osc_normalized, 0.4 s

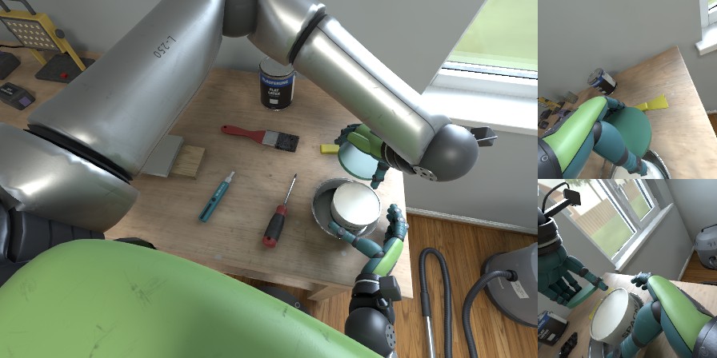R 375 -57 934, 69 68 -25, 69 -72 -6, 96, tips 15 -26 115, 21 118 116, 4 119 118, -12 119 113, -28 114 95. L 473 -11 985, 5 4 -100, -73 -68 -6, 96, tips 15 12 123, 20 -106 124, 4 -100 125, -12 -98 121, -28 -98 106. Camera 109 31 1434, 44 23 -87, 46 -89 0

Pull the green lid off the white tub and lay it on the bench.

[-0.054, -0.074, 0.170, 0.127, -0.137, -0.007, -1.00, 0.001, 0.007, 0.005, 0.000, 0.000, 0.000, 0.000, 0.000, 0.000, 0.000, 0.000, 0.000, 0.000, 0.000, 0.000, 0.534, 0.196, -0.127, 0.069, 0.077, 0.085, -0.77, 0.000, 0.000, 0.000, 0.006, -0.002, 0.000, 0.000, 0.000, 0.000, 0.000, 0.000, 0.000, 0.000, 0.000, 0.000]
